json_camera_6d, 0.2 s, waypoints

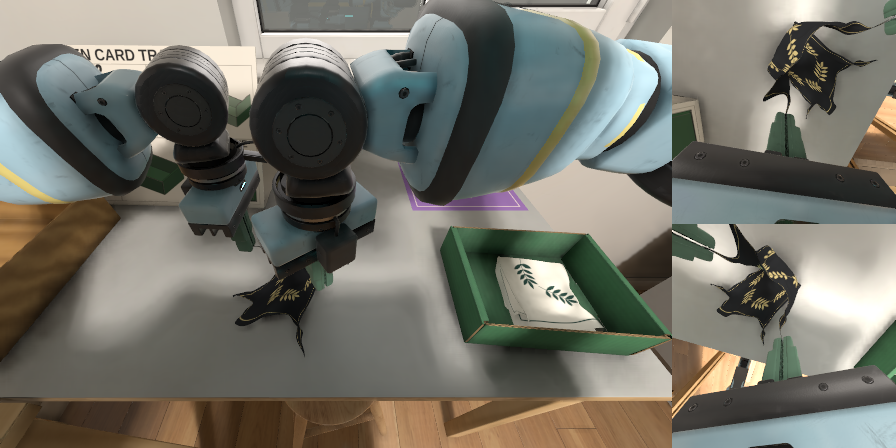R -18 67 321, 0 69 73, 84 -39 38, 2. L -137 26 386, 0 70 72, -8 72 -69, 2. Base. Head 0 46. Camera 1152, 0 -70 -72
{"right": {"position": [-0.018, 0.067, 0.321], "rotation": [-0.545, -0.609, 0.576, 0.838, -0.395, 0.376], "gripper": 0.002}, "left": {"position": [-0.137, 0.026, 0.386], "rotation": [0.997, 0.057, -0.057, -0.081, 0.716, -0.694], "gripper": 0.002}, "base": [0.000, 0.000, 0.000], "head": [-0.001, 0.799]}

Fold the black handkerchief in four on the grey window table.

{"right": {"position": [-0.025, 0.082, 0.318], "rotation": [-0.419, -0.653, 0.631, 0.908, -0.302, 0.291], "gripper": 0.000}, "left": {"position": [-0.142, 0.038, 0.383], "rotation": [1.000, -0.003, 0.000, 0.002, 0.712, -0.702], "gripper": 0.000}, "base": [0.000, 0.000, 0.000], "head": [-0.001, 0.798]}
